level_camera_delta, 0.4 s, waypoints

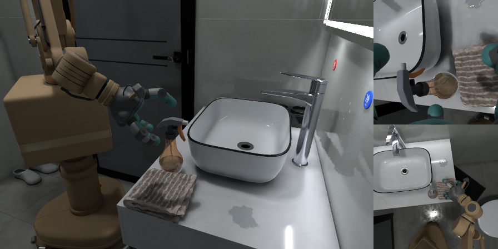R -78 251 547, 78 61 13, -56 78 -29, 104, tips 0 -63 119, 54 31 120, -54 31 120. Camera 480, 0 43 90, 100 0 0

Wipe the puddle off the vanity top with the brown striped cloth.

R508547492516498509501t500500500i500500500m500500500
